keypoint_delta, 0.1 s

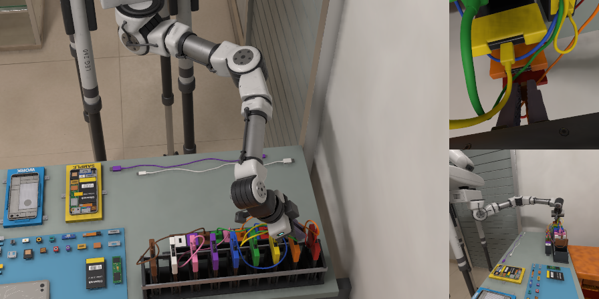R 218 1437 937, 60 80 7, -13 1 99, 11. Base. Camera 1624, 2 77 64, 100 -3 0

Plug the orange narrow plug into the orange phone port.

R499506495498499510501499489 B500500500
